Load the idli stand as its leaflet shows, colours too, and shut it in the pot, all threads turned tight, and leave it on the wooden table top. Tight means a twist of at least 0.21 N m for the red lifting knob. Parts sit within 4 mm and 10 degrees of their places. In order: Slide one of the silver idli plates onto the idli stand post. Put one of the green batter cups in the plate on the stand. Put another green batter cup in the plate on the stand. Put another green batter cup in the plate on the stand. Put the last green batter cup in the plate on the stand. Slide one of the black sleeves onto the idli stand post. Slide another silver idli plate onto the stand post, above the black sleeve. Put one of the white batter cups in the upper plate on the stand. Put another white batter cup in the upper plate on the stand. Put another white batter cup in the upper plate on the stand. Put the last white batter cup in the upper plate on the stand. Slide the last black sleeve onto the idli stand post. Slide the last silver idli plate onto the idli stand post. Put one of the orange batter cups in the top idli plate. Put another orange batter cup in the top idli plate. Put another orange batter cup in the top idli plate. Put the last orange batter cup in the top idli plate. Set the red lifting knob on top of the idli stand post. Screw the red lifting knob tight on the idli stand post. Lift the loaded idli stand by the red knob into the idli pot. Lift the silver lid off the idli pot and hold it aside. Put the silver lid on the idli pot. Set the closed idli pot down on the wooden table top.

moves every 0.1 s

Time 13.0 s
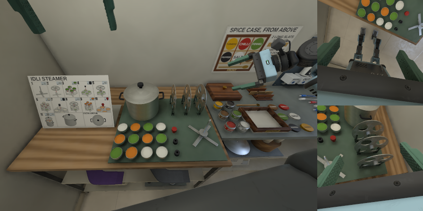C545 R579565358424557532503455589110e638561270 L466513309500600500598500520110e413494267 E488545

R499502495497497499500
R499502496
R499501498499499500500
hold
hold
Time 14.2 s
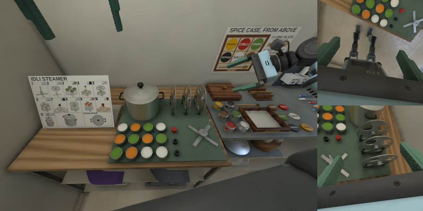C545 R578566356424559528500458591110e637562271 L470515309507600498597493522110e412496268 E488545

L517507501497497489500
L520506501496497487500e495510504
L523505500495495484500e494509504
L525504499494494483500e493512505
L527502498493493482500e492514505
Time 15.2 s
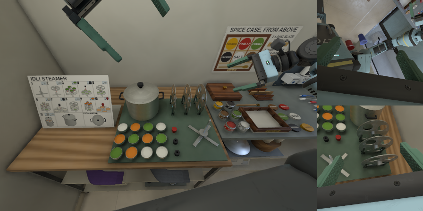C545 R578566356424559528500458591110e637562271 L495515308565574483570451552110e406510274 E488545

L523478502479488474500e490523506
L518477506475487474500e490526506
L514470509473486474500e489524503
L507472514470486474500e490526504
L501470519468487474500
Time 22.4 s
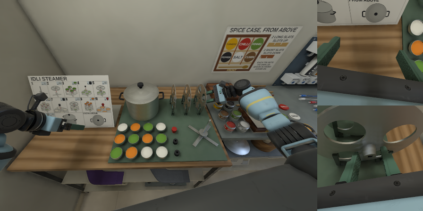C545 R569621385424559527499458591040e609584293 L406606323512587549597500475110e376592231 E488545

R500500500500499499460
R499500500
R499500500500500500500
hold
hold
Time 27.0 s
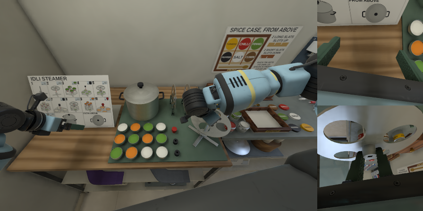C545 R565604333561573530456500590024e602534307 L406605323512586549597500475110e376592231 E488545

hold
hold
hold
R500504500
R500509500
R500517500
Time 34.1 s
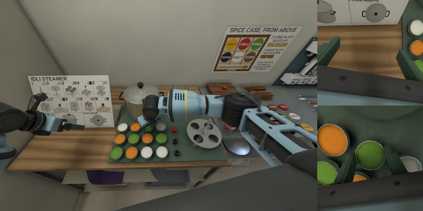C545 R486636342485597519581500559054e568568313 L406606324512587549597500475110e376592231 E488545

R501487500
R502474499501501500500
R506468497500502500500
R520474490500507500500
R535486482500512500500
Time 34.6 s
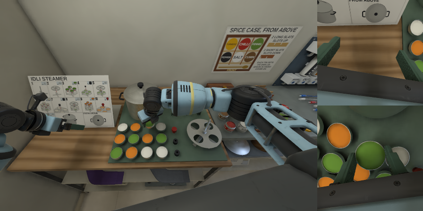C545 R490624339486597521584500555054e574562314 L406606324512586549597500475110e377592231 E488545

R544494478500514500500e540495495
R547498477499515499500e541496492
R547500477499516499500e541499489
R547501477499516500500e541500486
R548501478500515500500e541500483
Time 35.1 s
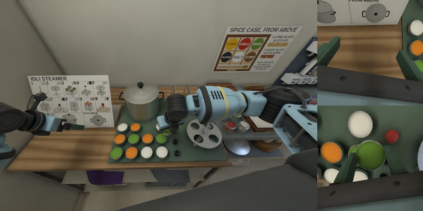C545 R512622328492597523595500532054e596560309 L406605323512586549597500475110e376592231 E488545

R549500480500514499500e541498480
R550500485500512499500e542496477
R551501491499510500500e543495473
R552502496499508500500e543493469
R552500499500506500500e541491465
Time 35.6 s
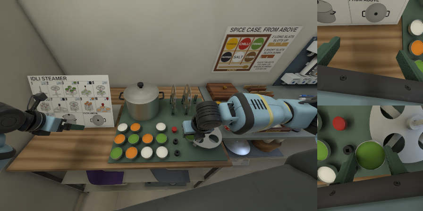C545 R542623320498597524600500508054e619558295 L406605323512587549597500475110e376591231 E488545

R551502501500505500500e538490463
R551503503500505500500
R547505504
R541506505500502499500
R530505504
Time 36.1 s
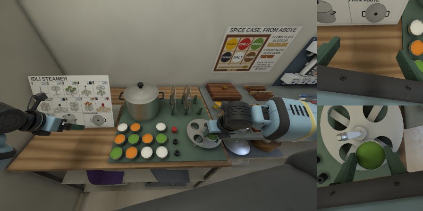C545 R568625322499597524600500502054e636554276 L406606323512587549597500475110e376592231 E488545

R518503503
R508502502
hold
R500500500
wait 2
R499503499
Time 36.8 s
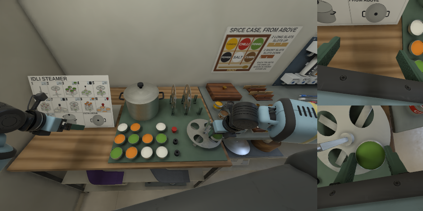C545 R573626323500597524600500501054e638553273 L406606323512587549597500475110e376592231 E488545

R498506499
R498509499
R499511500
R500511500
R500508500
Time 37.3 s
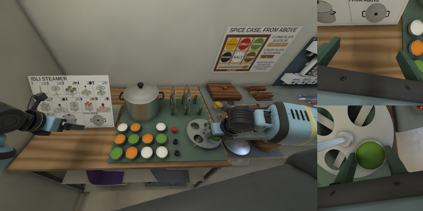C545 R572631322500597524600500501054e637555274 L406606323512587549597500475110e376592231 E488545

hold
hold
R500500500
hold
R500500500500500500516
hold
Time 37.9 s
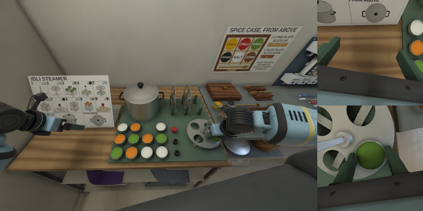C545 R572632322500597524600500501055e637555274 L406606323512587549597500475110e376592231 E488545

hold
hold
R500499500
R500494500
R499487500
R496477500500499500500
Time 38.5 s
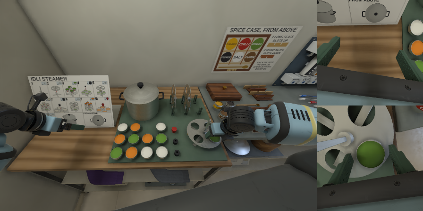C545 R572629322500597524600500501070e637554274 L406606323512587549597500475110e376592231 E488545

R489471500499497500500
R473479500497493500500e487496521
R457492501495490499500
R450499502494489498500
R448502501494488498500
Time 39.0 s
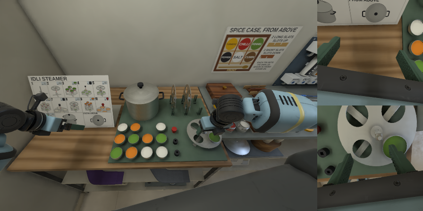C545 R555621323498598518599499515070e628554286 L406606323512587549597500475110e376592231 E488545

R448504501495488499500
R450505500495488499500e457506535
R450506500495488499500e455505532
R450507501495488498500e453506528
R450508501494488498500e451508524
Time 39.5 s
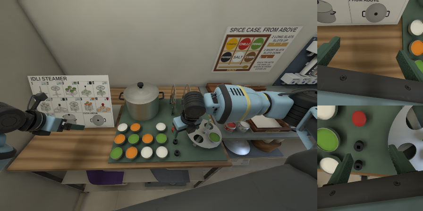C545 R531623323498600509594499535070e604558305 L406605323512587549597500475110e376591231 E488545

R450507501494488499500e451507520
R454509500496490500500e455508515
R461510501497493500500e461508511
R473509501498496500500e472506506
R484507500
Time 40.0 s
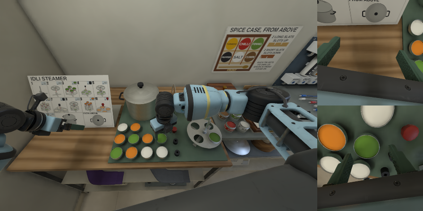C545 R506628323500600499586500551070e582562313 L406606323512587548597500475110e377592231 E488545

R492503500
hold
hold
hold
R501503500
R502507500
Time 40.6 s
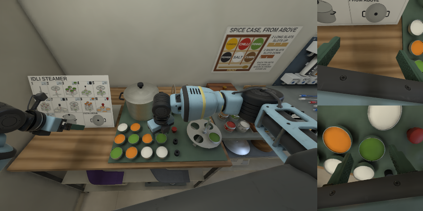C545 R504630324499600500586501551070e580563313 L406606323512587549597500475110e376592231 E488545

R503512500
R503516499501500499500
R502514499
R500509500
R500504501
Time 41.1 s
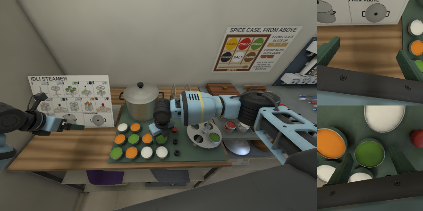C545 R505636323500600501586499551070e580566312 L406606323512587549597500475110e376592231 E488545

hold
R500500500
hold
R500500500500500500460
R500501500500500500460
R500501500500500500460
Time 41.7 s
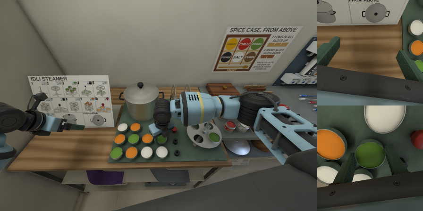C545 R505636323500600501586500551055e580567312 L406606323512587549597500475110e376592231 E488545

R500501500500500500490
R500501500500500500490
R500501500500500500490
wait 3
R500495500
R501486500
R503473502500501500500
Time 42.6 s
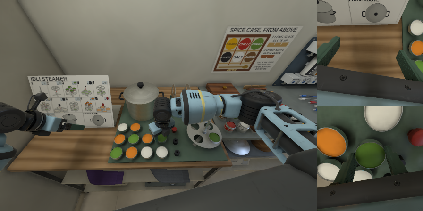C545 R505632323500600501586499551054e581565312 L406606323512587549597500475110e376592231 E488545

R507466506500504500500
R520474517499511500500e518483499
R533487528499517500500
R541495533500520500500
R544498533500520500500
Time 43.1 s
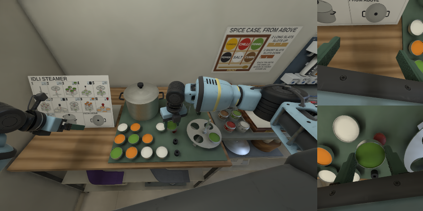C545 R518623334500600500595500530054e591559311 L406606324512587549597500475110e376592231 E488545

R546499527500518500500
R549500519500515500500e534495486
R552500511501510500500e537493483
R554500505501507500500
R554501501500505500500
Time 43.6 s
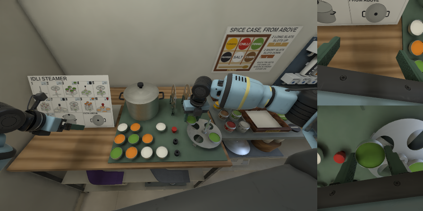C545 R545623343500600501600500506054e610557302 L406605323512587549597500475110e376592231 E488545

R553502499500504499500
R550505497500503499500
R544506496
R533506496
R519504497
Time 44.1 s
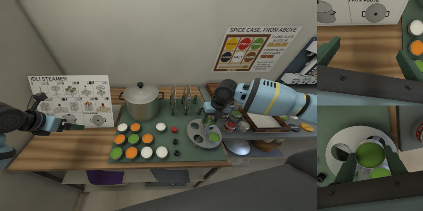C545 R571626341500600501600500502054e625556290 L406605323512586549597500475110e376592231 E488545

R509502499
hold
hold
hold
R500503500
R500507500e499499501
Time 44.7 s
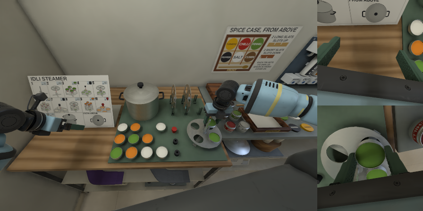C545 R572627341501600500600499502054e627556288 L406605323512587549597500475110e376592231 E488545

R500511500
R500512501
R501512500
R500508500
R500504500
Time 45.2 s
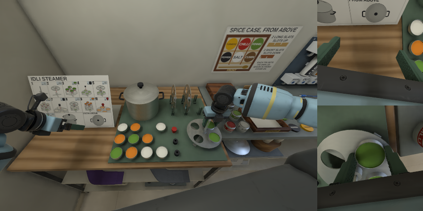C545 R572632341501600500600499502054e626557289 L406606323512587549597500475110e376592231 E488545

hold
hold
R500500500500501500516
hold
hold
hold
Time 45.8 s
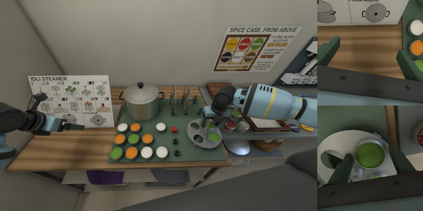C545 R572632341501600500600499501070e626558289 L406606323512587549597500475110e376592231 E488545

R500497500
R500491500
R497482500500499501500
R492472499501497501500
R480473496502494501500
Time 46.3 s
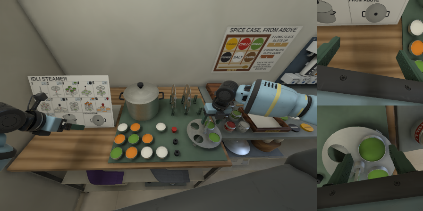C545 R570625341500600501600500503070e626555289 L406606323512587549597500475110e376592231 E488545

R464485493503489501500
R452497492504486501500e482500518
R448500492504486502500
R448501491504487502500
R448503490504488502500
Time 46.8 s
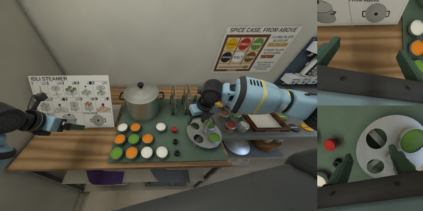C545 R547621337496600508597502526070e617556297 L406606324512587549597500475110e376592231 E488545

R448503491504490501500
R448503491503491501500e466505521
R449503491503491501500e464504520
R449503491503491502500e464505517
R448503491503492502500e461506515
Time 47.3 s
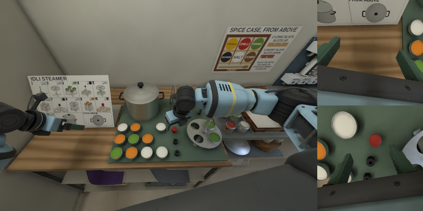C545 R519623332492599513590502543070e598559308 L406605323512587549597500475110e376592231 E488545

R448503490503492501500e458506514
R449504490503491501500e457506512
R449503490503491501500e457506509
R449502491503491502500e456505506
R449503491503491502500e456504503
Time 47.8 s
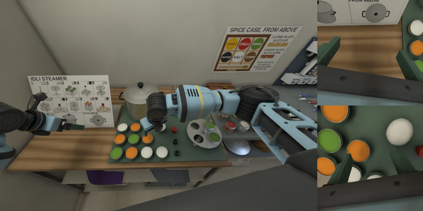C545 R491624327487598516582501557070e575562314 L406605323512587549597500475110e376592231 E488545

R451505491502492501500e456505501
R455507492502494501500e459506499
R465509493502496501500e469506497
R477506496501498501500
R489504498
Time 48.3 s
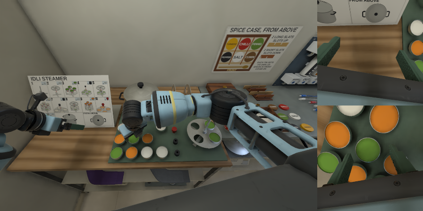C545 R470628323484597518576500565070e555565314 L406605324512586549597500475110e377592231 E488545

R497503499
hold
R500500500
hold
R500502500
R500505500
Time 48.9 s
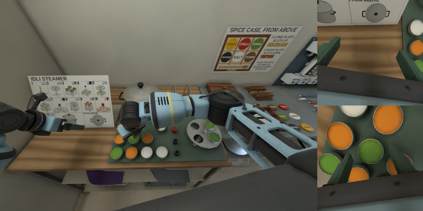C545 R469629323484597518576500565070e554566313 L406606323512587549597500475110e376592231 E488545

R500510500
R499514500501499500500
R499515499
R500512499
R500507500
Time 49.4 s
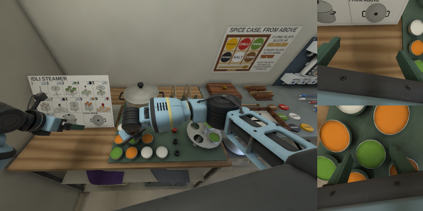C545 R468635323484597518575500566070e554569312 L406606323512587549597500475110e376592231 E488545

hold
hold
hold
R500500500500500500460
R501501500500500500460
R500501500500500500460
